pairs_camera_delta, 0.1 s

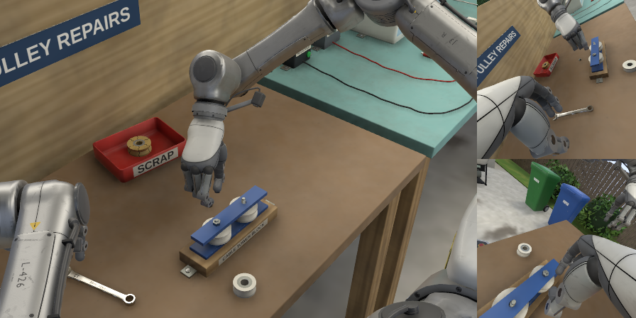R -47 72 1137, 9 84 54, -33 53 -78, 12, tips 16 31 122, 18 71 124, 7 47 80, -11 43 71. L -257 162 899, -1 79 61, -8 61 -79, 43, tips 14 -21 134, 26 -80 135, 7 -81 135, -11 -43 71. Base. Camera 861, 1 -79 -61

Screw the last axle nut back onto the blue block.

R: position x=-1 y=-5 z=+8 rotation rx=+0.4 ry=-22.3 rz=-18.2 grip=+1 thumb thumb_x=+0 thumb_y=+1 thumb_z=+0 index index_x=-1 index_y=+0 index_z=+0 middle middle_x=+0 middle_y=+0 middle_z=-1 ring ring_x=+0 ring_y=+0 ring_z=+0 | L: position x=+0 y=+0 z=+0 grip=+1 thumb thumb_x=+0 thumb_y=+0 thumb_z=+0 index index_x=+0 index_y=+0 index_z=+0 middle middle_x=+0 middle_y=+0 middle_z=+0 ring ring_x=+0 ring_y=+0 ring_z=+0 | base forward=+0 left=+0 turn_left=+0.0
